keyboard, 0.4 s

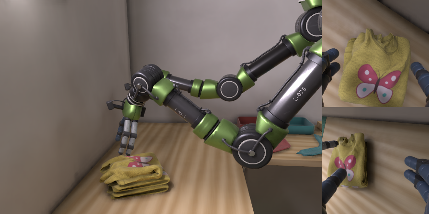R -114 295 1088, -35 80 -49, -23 44 87, 89, tips 0 -54 146, 12 52 147, -12 53 147. L -136 320 877, -33 94 -10, -30 0 95, 110, tips 0 65 145, 12 -63 147, -12 -63 146. Base. Camera 467, -1 23 97, 100 3 0

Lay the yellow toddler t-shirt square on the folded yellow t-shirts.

L> a8 f20 w5 i1 e4 l6 x25 thumb 0 -13 0 index 0 13 0 middle 0 14 0
